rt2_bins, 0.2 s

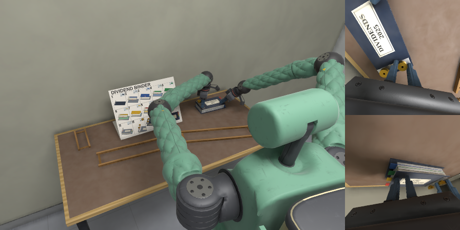R 956 -308 54, 48 39 -78, -63 77 0, 16. L 943 -153 61, 0 0 -100, -87 49 0, 24. Base. Camera -267 434 996, 75 -23 -61, -28 -96 2

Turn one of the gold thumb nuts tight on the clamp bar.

0 128 128 128 128 128 128 218 129 128 128 128 128 43 214 128 128 128
